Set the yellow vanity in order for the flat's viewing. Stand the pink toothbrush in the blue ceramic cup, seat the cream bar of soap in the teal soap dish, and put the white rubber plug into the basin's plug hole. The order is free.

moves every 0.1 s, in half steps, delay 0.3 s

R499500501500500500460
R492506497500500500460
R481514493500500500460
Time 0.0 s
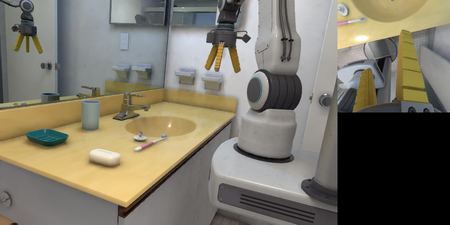C512 R550507491500600500538500593101e563432427

R460528485
R436544477
R420558470500500500460
R415562468500500500460
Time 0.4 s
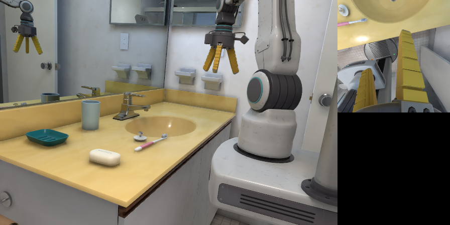C512 R547508490500600500538500593099e563432427

R414562467500500500460
R413564465500500500460
R411564467
R413564468
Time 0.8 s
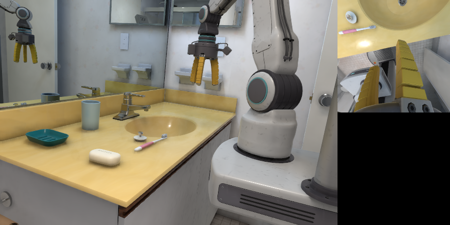C512 R531521483500600500538500593070e558433428

R414562467
R413562465
R411562467
R411562467
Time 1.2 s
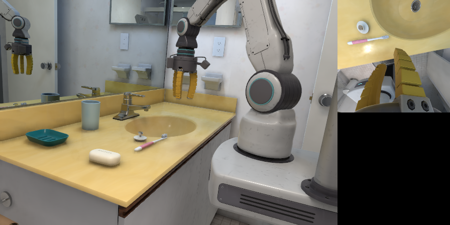C512 R512534476500600500538500593036e548436433

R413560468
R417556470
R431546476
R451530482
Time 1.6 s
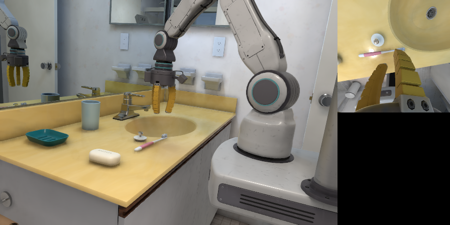C512 R494547469501600500538500593035e534442436

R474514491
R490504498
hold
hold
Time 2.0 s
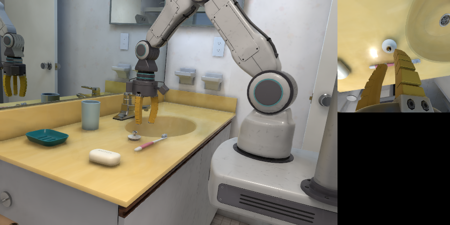C512 R481556463500600500538500593035e522449437

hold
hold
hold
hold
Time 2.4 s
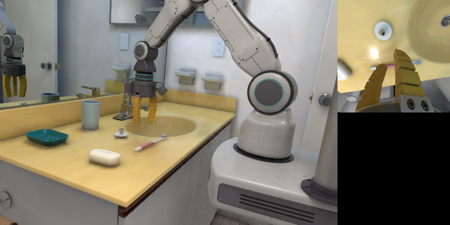C512 R480556463500600500538500593035e521450437

R491498505500504500500
R478498509500508500500
R455494513500512500500
R437492519500516500500
R428494521500520500500
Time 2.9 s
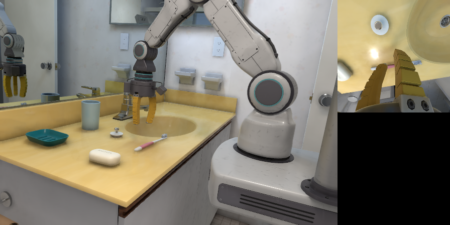C512 R479556464500600500539500592035e521450437

R432498520500520500500
R451504514500516500500
R474508510500510500500
R488508505
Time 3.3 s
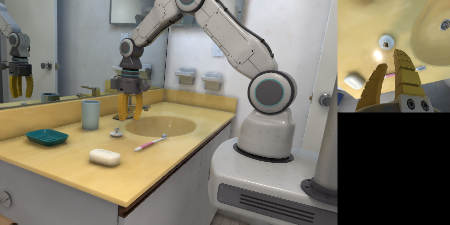C512 R466554468500600500551500586035e514456439

R497502503
hold
hold
hold
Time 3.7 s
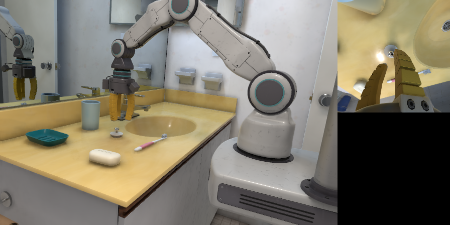C512 R460556469501600500556500583035e510462441

R492500500
R483500499
R486502499
hold
hold
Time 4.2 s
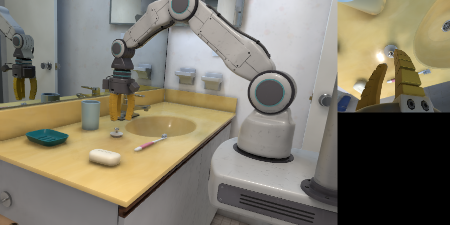C512 R460556469500600500556500583035e509462441

R500498500501500501500
hold
hold
R501510501
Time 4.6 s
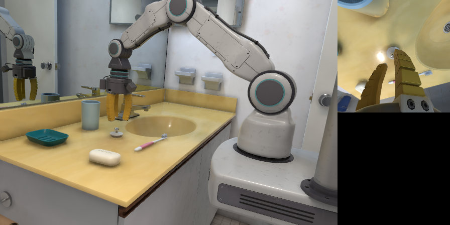C512 R458556469501600500556500583035e508463441

R501520501
R501534501
R500544500
R500542500
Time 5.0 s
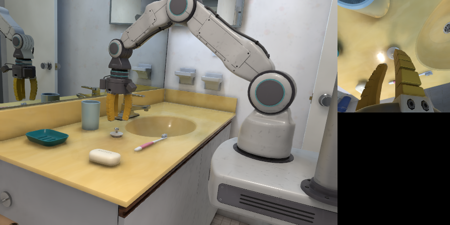C512 R458556469500600500556500583035e508463441

R500532500
R501520501
R501512501
hold
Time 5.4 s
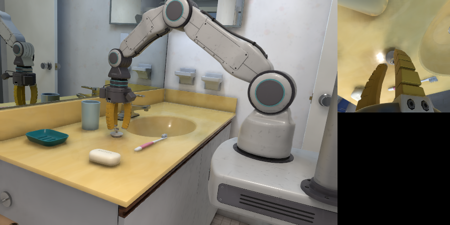C512 R458565469500600500556500583035e506467442

R500502500
R500500500500500500464
hold
hold
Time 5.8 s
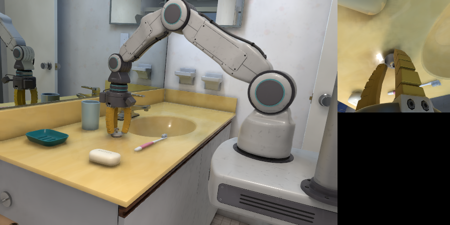C512 R458568469500600500556500583035e505469443

hold
hold
hold
hold
hold
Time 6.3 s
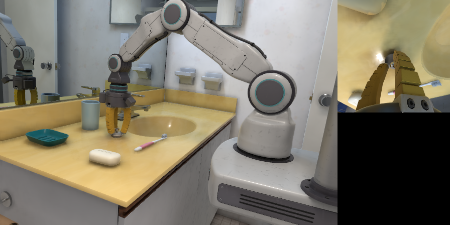C512 R458568469500600500556500583025e505469442

hold
hold
R503486503500502500500
R506470510
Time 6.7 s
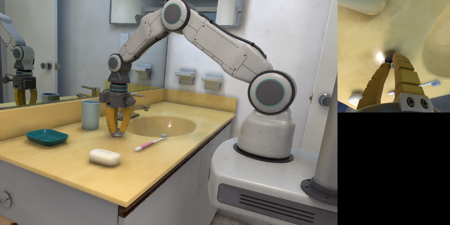C512 R457568469500600500556500583017e505469442

R525460534500508500500
R545462562500514500500
R559472584500514500500
R563486591500512500500
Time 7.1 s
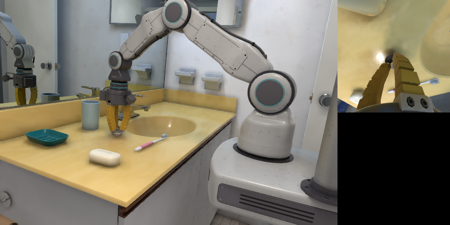C512 R458565470500600500557500582016e506467442

R565498594500512500500
R566508592500512500500
R564518590500512500500
R561526590500510500500
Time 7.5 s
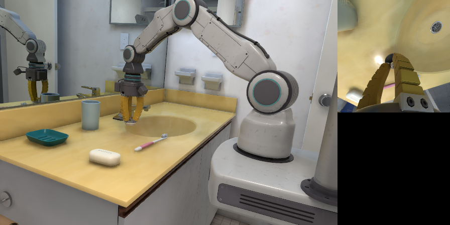C512 R469559486500600500564500577016e514464450

R560538588500510500500
R558548583500510500500
R554562575500510500500
R547572568501510501500
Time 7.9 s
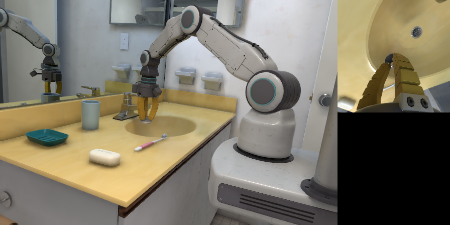C512 R483562506500600500570500571016e520469462

R538582555501510501500
R529584541501510501500
R517568525
R509544513501504501500
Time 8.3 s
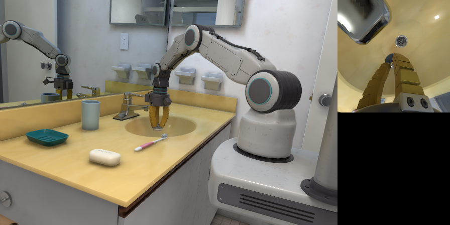C512 R494575522500600499576500566016e525482473

R503520506
hold
R499500499500500500500
hold
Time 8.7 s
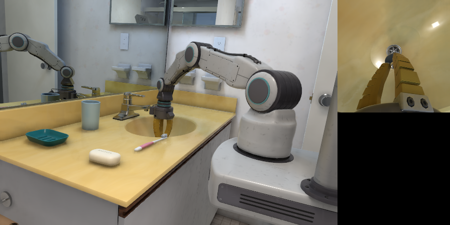C512 R499590529500600500579500562016e527494479

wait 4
R500498497
hold
hold
hold
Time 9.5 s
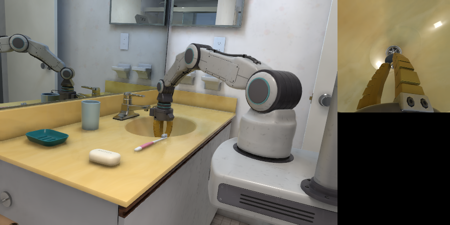C512 R499591529500600500579500561016e527495479

R500508500
R500520500
R500534500
R500542500
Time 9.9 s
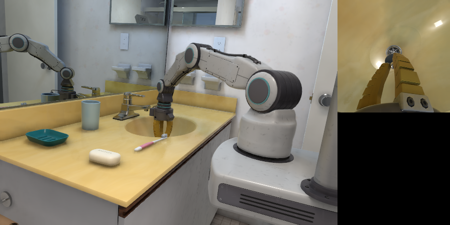C512 R499590528500600500579500561016e527495479

R500542500
R500532500
R500520500500500500500
R500510500
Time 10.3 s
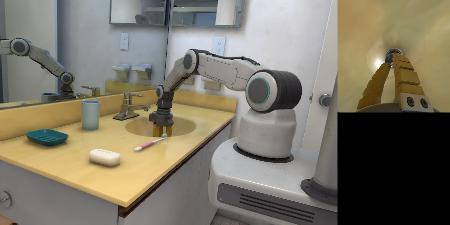C512 R499598528500600500579500561016e526500480

hold
hold
R500504497
R500508497
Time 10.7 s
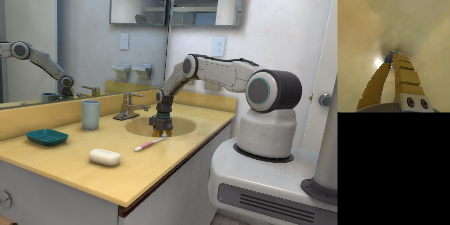C512 R499602529500600500579500561017e526504480

R500514497
R500520497
R500524497
R500526497
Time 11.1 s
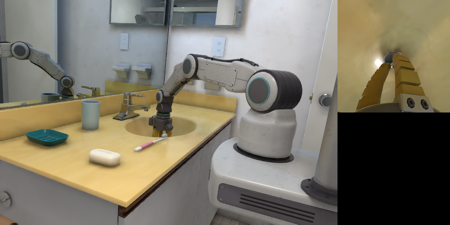C512 R499602529500600500579500561017e526504480

R500530497
R500530497
R500532497
hold
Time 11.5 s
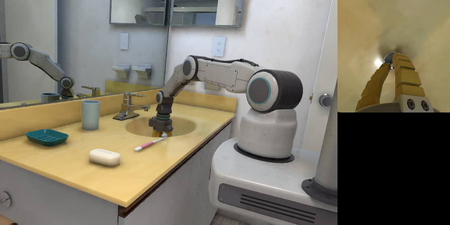C512 R499603529500600500579500561015e526506481

hold
R500522497
R500514497
R500506497
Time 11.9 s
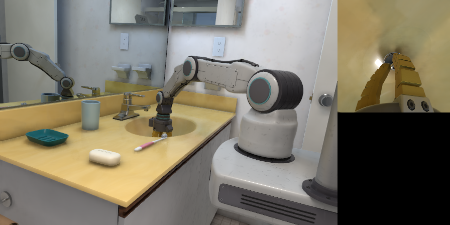C512 R499603529500600500579500561015e526506481

R500500497499500499518
hold
hold
hold
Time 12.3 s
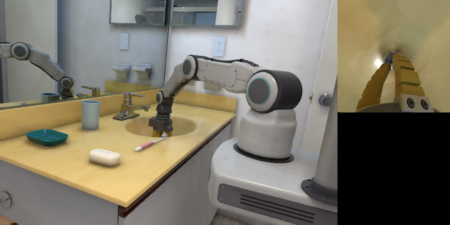C512 R499603529500600500579500561015e526505480

R501500499
hold
R500502500
hold
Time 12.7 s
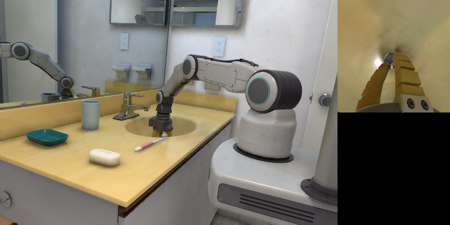C512 R499603528500600500579500561025e526505480

hold
hold
R500486500
R500466500
R499434496500498500500
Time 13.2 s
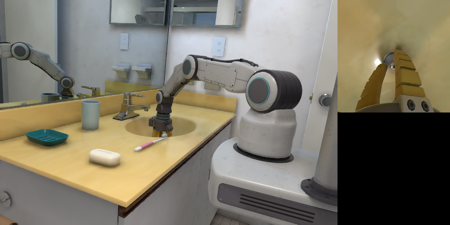C512 R499603528500600500579500561034e526505480

R498412489500496500500
R493396477501494501500
R489396461501492501500
R485402447501490501500
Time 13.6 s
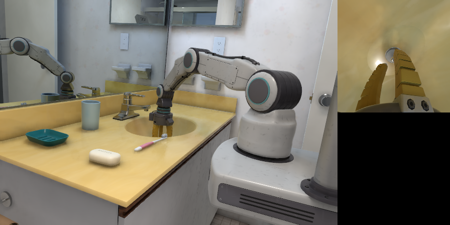C512 R498593528500600500578500562035e526499480

R481412434501488501500
R476424422501488501500
R474434414501488501540
R473446406501488501540
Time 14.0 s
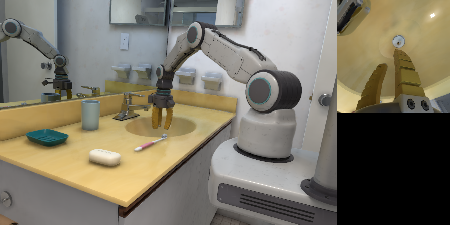C512 R496572519499600502574500567035e527478472

R472456402501488501540
R469464399503488503540
R468470398503490503540
R468478395501490501540
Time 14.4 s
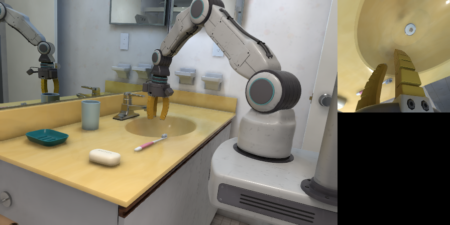C512 R490559500497600503568499573035e526460458

R468484392500488503540
R468488392500488503540
R466492393500490503532
R465496392500490503500
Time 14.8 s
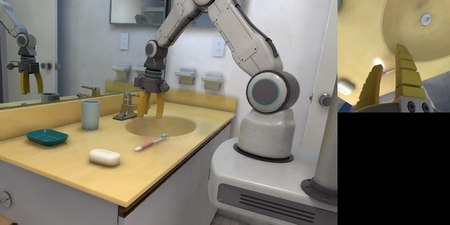C512 R484553478494600505562500579064e526450444

R465500392501488504500
R467504390500488506500
R467506390498488504500
R465508389498488504500
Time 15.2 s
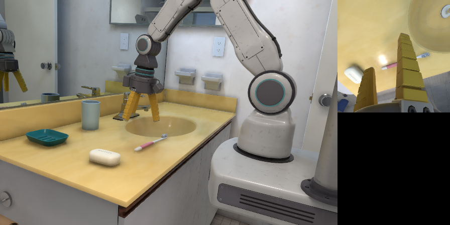C512 R477551455491600505555501583097e525445431

R465512392498486504500
R468514395500484506500
R469516402500484506500
R476512425498486504500
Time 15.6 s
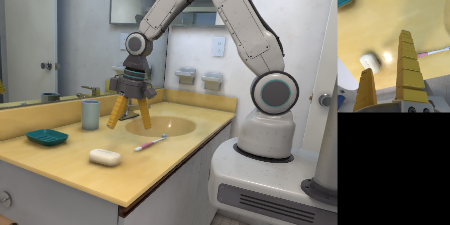C512 R470553432488599503547503588100e522444420

R484508452500490503500
R493504477500494503500
R498502491
hold
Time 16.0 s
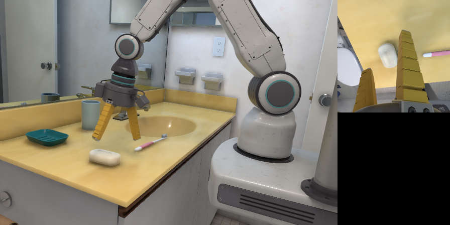C512 R464555414484599501537505593100e518445411

hold
hold
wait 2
R501500504
hold
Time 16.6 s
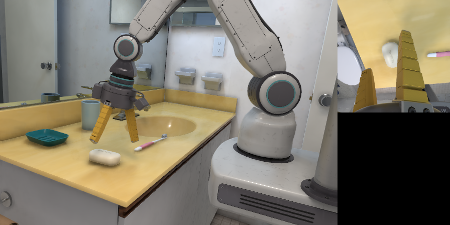C512 R464556412483599501535505593100e518446410

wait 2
R500510503
R498524504500498500500
R498540504
R497550505500498497500
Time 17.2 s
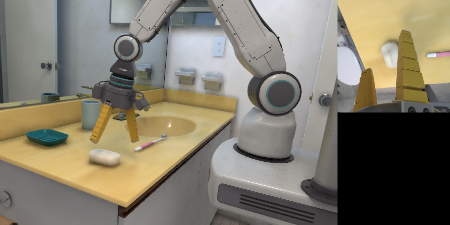C512 R464556412483599501535505593100e518446410

R496548504
R494540503
R496526501
R499516501
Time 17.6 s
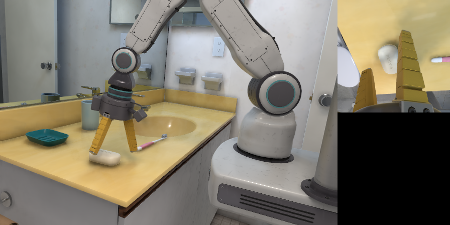C512 R463565413485599501534504594100e512450410

R499508501
hold
R501500501
R501498501500500500460
